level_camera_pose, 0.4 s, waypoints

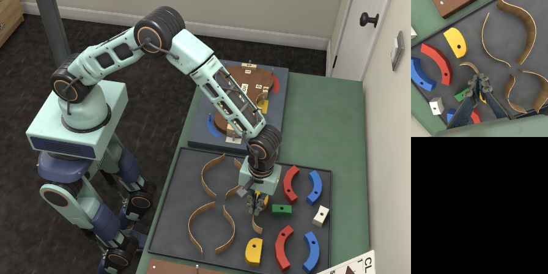R 140 1081 692, 0 100 0, -93 0 38, 1. Base. Camera 1150, 0 75 66, 100 0 0
R535770423500600500407500538001 B500500500

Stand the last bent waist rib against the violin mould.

R533756437500600500400500497000
